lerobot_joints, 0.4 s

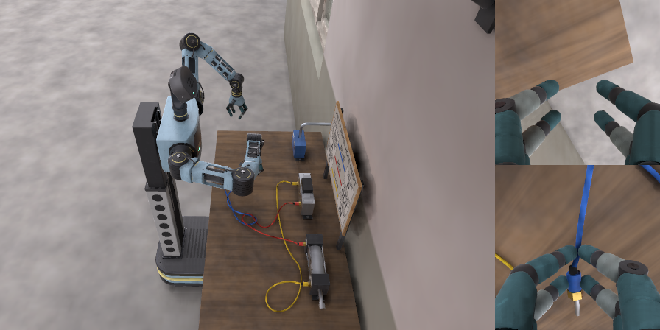R joints 91 24 -99 110 89 -82 -50, 381 -23 951, -2 -1 -100, -72 70 1, 0, tips 18 -8 132, 19 9 132, -19 10 131, -19 -16 131. L joints 11 141 -31 138 -57 49 172, 292 381 1011, -1 0 -100, -92 39 0, 36, tips 19 26 131, 19 -26 131, -19 -26 131, -19 26 131. Torso joints 729. Base. Camera 345 -1311 2342, 1 69 -72, 100 1 1
{"right_j1.pos": 91.0, "right_j2.pos": 23.8, "right_j3.pos": -99.0, "right_j4.pos": 109.6, "right_j5.pos": 88.8, "right_j6.pos": -82.0, "right_j7.pos": -50.1, "right_grip.pos": 0, "right_thumb_x.pos": 18.0, "right_thumb_y.pos": -7.6, "right_thumb_z.pos": 131.7, "right_index_x.pos": 18.6, "right_index_y.pos": 8.7, "right_index_z.pos": 132.0, "right_middle_x.pos": -18.6, "right_middle_y.pos": 9.6, "right_middle_z.pos": 130.8, "right_ring_x.pos": -18.6, "right_ring_y.pos": -16.4, "right_ring_z.pos": 130.6, "left_j1.pos": 11.2, "left_j2.pos": 140.8, "left_j3.pos": -30.7, "left_j4.pos": 137.5, "left_j5.pos": -57.2, "left_j6.pos": 48.8, "left_j7.pos": 172.2, "left_grip.pos": 33, "left_thumb_x.pos": 18.8, "left_thumb_y.pos": 26.3, "left_thumb_z.pos": 130.7, "left_index_x.pos": 18.6, "left_index_y.pos": -26.2, "left_index_z.pos": 130.7, "left_middle_x.pos": -18.6, "left_middle_y.pos": -26.0, "left_middle_z.pos": 130.9, "left_ring_x.pos": -18.6, "left_ring_y.pos": 26.5, "left_ring_z.pos": 130.7, "t1.pos": 729.1, "forward.pos": 0.0, "left.pos": 0.0, "turn_left.pos": 0.0}

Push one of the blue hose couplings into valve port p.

{"right_j1.pos": 89.8, "right_j2.pos": 31.9, "right_j3.pos": -98.2, "right_j4.pos": 94.9, "right_j5.pos": 89.1, "right_j6.pos": -81.6, "right_j7.pos": -36.7, "right_grip.pos": 0, "right_thumb_x.pos": 19.1, "right_thumb_y.pos": 11.7, "right_thumb_z.pos": 121.2, "right_index_x.pos": 18.6, "right_index_y.pos": -20.4, "right_index_z.pos": 114.4, "right_middle_x.pos": -18.6, "right_middle_y.pos": -15.6, "right_middle_z.pos": 116.0, "right_ring_x.pos": -18.6, "right_ring_y.pos": 9.4, "right_ring_z.pos": 118.0, "left_j1.pos": 11.1, "left_j2.pos": 140.8, "left_j3.pos": -30.6, "left_j4.pos": 137.6, "left_j5.pos": -57.3, "left_j6.pos": 48.7, "left_j7.pos": 172.3, "left_grip.pos": 33, "left_thumb_x.pos": 18.8, "left_thumb_y.pos": 26.2, "left_thumb_z.pos": 130.7, "left_index_x.pos": 18.6, "left_index_y.pos": -26.5, "left_index_z.pos": 130.6, "left_middle_x.pos": -18.6, "left_middle_y.pos": -26.0, "left_middle_z.pos": 131.0, "left_ring_x.pos": -18.6, "left_ring_y.pos": 26.4, "left_ring_z.pos": 130.7, "t1.pos": 729.3, "forward.pos": -0.1, "left.pos": 0.2, "turn_left.pos": 0.0}
